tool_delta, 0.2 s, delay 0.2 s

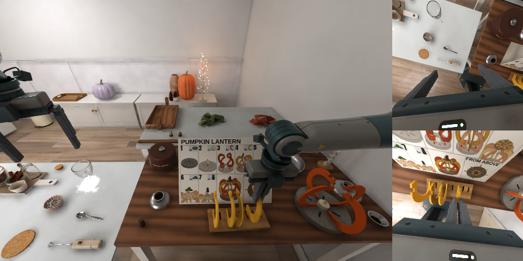R 212 462 265, 0 100 0, 100 0 4, 5. L -443 284 311, 0 100 0, 91 0 41, 128. Base. Camera 635, 0 57 83, 100 0 0

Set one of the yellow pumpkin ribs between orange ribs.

R500508366500499499495 L500500500 B500500500
